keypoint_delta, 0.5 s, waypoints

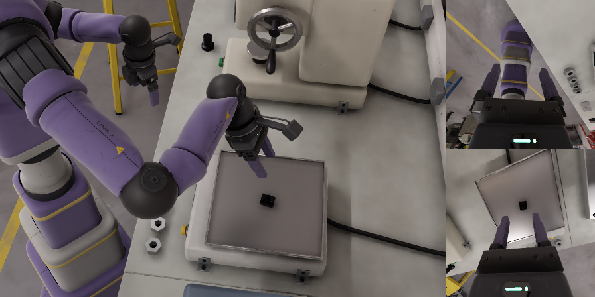R 83 809 570, 41 90 -16, -35 0 -94, 40. L -173 898 832, 0 100 0, 61 0 -79, 68. Camera 1015, 0 80 60, 100 -1 0

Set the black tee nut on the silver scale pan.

done
